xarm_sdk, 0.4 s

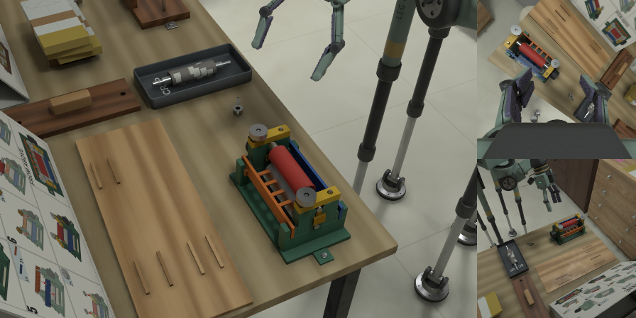R 640 -65 1007, 46 -7 -89, 26 -94 21, 84. Camera 1224 328 1514, -54 -44 -72, -65 76 2
arm.set_servo_cartesian([639.7, -64.6, 1006.6, 166.7, -24.5, 21.1])
arm.set_gripper_position(592)

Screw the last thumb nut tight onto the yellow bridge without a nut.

arm.set_servo_cartesian([627.6, -62.7, 1022.1, 156.1, -25.4, 37.2])
arm.set_gripper_position(634)
